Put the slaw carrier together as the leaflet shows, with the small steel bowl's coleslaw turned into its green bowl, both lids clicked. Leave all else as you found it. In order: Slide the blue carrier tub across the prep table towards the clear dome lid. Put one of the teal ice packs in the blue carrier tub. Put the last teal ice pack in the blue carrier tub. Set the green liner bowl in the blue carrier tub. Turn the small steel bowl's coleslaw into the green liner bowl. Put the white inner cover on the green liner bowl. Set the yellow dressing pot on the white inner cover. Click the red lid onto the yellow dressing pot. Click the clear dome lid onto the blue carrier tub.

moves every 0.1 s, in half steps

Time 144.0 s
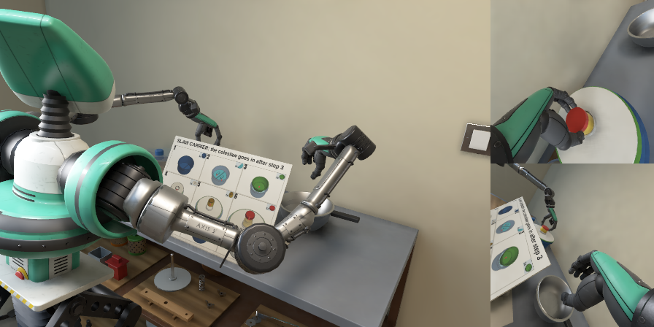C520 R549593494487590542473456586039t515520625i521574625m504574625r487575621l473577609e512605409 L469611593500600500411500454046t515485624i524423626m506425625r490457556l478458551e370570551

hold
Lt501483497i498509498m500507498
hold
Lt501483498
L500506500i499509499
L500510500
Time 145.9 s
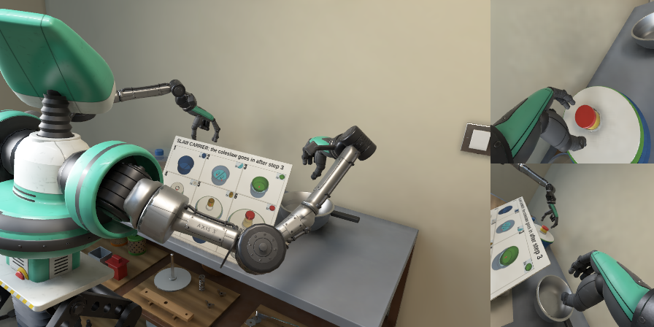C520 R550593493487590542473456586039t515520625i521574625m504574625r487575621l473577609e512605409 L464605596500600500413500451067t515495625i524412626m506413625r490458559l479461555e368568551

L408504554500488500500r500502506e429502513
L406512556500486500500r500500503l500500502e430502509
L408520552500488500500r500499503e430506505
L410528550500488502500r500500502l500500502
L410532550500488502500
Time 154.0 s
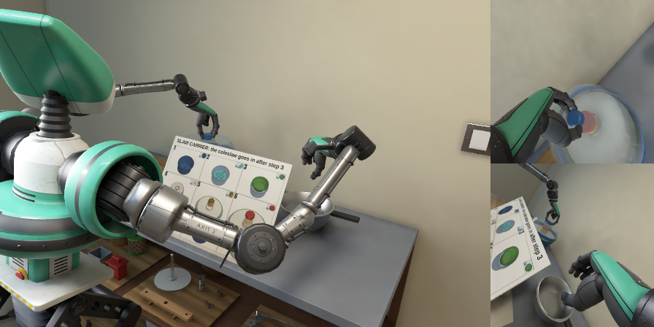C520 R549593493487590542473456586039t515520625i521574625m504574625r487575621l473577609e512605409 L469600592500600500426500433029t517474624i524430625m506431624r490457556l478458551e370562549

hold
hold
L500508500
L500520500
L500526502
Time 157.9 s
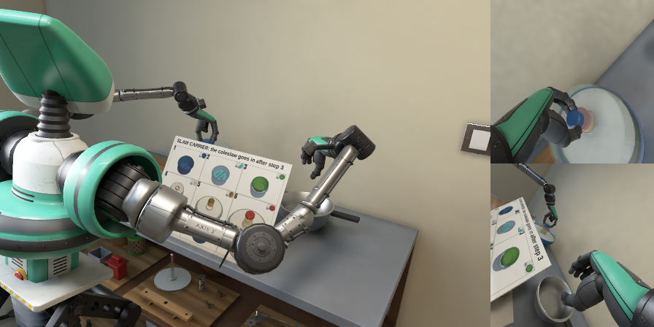C520 R549593493487590542473456586039t515520625i521574625m504574625r487575621l473577609e512605409 L468606592501600501427501432029t515475624i524431625m506432624r490457556l478458551e369565550

Li499508499m500507498
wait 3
L502526502
L502528502
Li499509498m500508498e500502500
hold
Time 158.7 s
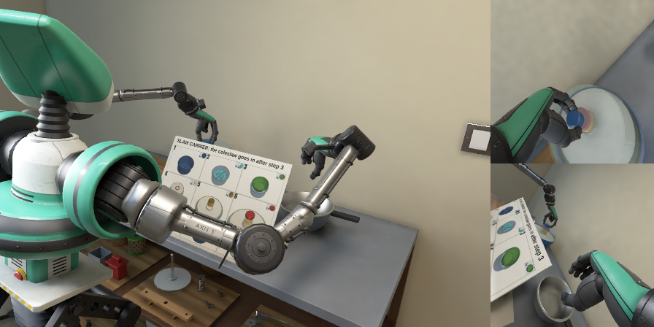C520 R549592493487590542473456586039t515520625i521574625m504574625r487575621l473577609e512605409 L468606592501600501427501432029t515475624i524431625m506432624r490457556l478458551e369565550

hold
hold
hold
L500514500
L498502500
L498496500
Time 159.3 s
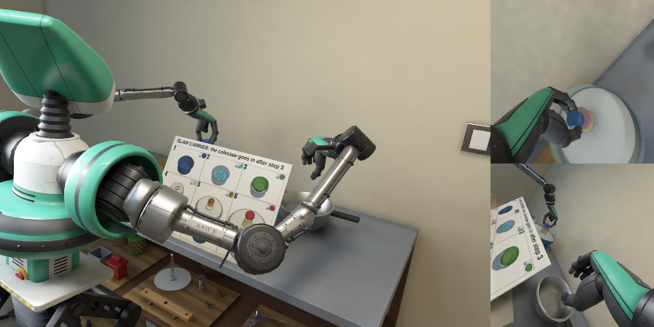C520 R550593494487590542473456586039t515520625i521574625m504574625r487575621l473577609e512605409 L468606592500600500427500432029t515475624i524431625m506432624r490457556l478458551e369564550

L498492498
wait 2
L500498498t501486497i499507498m500506498
Lt500495499i500502499m500502499
Lt500501500i500499500m500499500
L500500500t500501500i500499500m500499500
Lt500502500i500498500m500498500
Lt500502500i500498500m500498500
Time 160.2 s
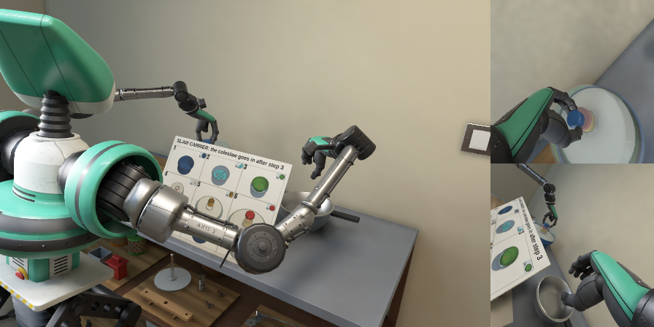C520 R549593494487590542473456586039t515520625i521574625m504574625r487575621l473577609e512605409 L468606592500600500427500432033t515477624i524429625m506430625r490457556l478458551e369564550

L498500498t500505500i500495500m500494500r500501501l500501501
L498496500t500511500i500490500m500489500r500501502l500500503
L500474500t500515500i500485500m500485500r500502506l500501504
L500450498t500514500i500487500m500487500r500501504l501503504
L494440492r500503504l501502505
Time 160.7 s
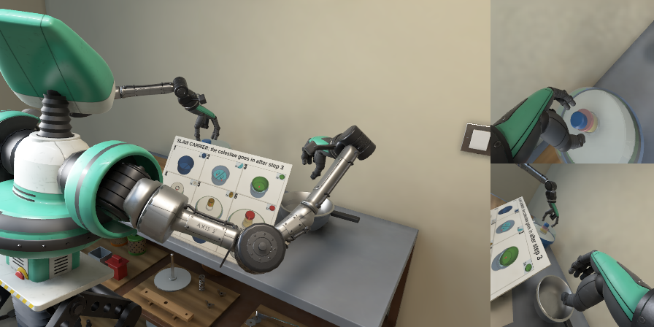C520 R549593494487590542473456586039t515520625i521574625m504574625r487575621l473577609e512605409 L468600591500600500427500432063t515492624i524414625m506414625r490459560l478460555e369562550

L483442485r500502503e488472496
L461454466r500501503e454470500
L440468446l500500502e428474505
L425476433r500500502e410482504
L423480431r500500502e414488500
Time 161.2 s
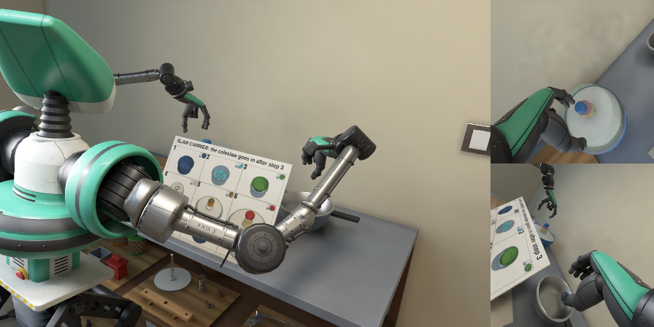C520 R550593494487590542473456586039t515520625i521574625m504574625r487575621l473577609e512605409 L456589581500600501427501432070t515496624i524411625m506411625r490461564l478461559e355556550

L436486439r500499501e432492497
L454490456r500499501
L475496477
L492500492
hold
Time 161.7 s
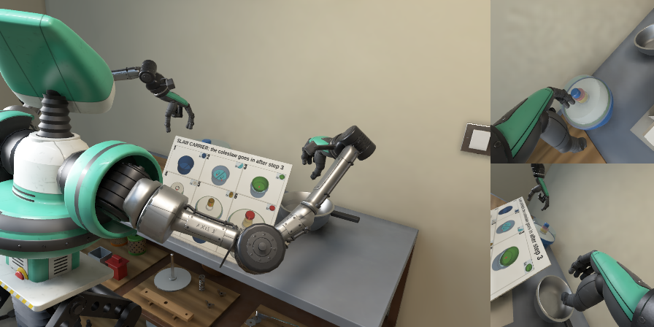C520 R549593493487590542473456586039t515520625i521574625m504574625r487575621l473577609e512605409 L446587571500600501427501432070t515496624i524411625m506411625r490460566l478461560e344555549

hold
hold
hold
hold
hold
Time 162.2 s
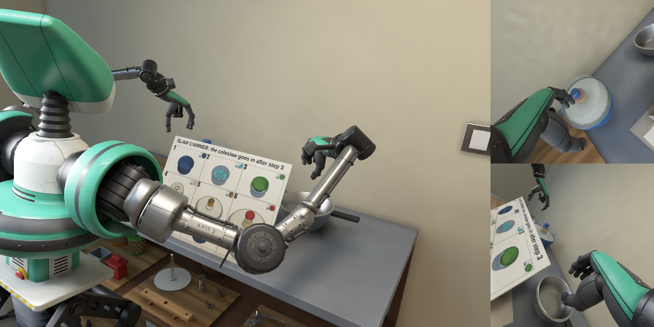C520 R549593494487590542473456586039t515520625i521574625m504574625r487575621l473577609e512605409 L446587571500600500427500432070t515496624i524411625m506411625r490460566l478461560e344555549

hold
hold
hold
hold
hold
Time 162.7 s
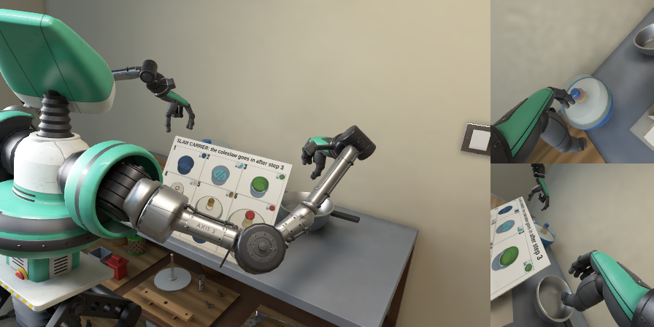C520 R549593494487590542473456586039t515520625i521574625m504574625r487575621l473577609e512605409 L446587571500600500427500432070t515496624i524411625m506411625r490460566l478461560e344555549

done
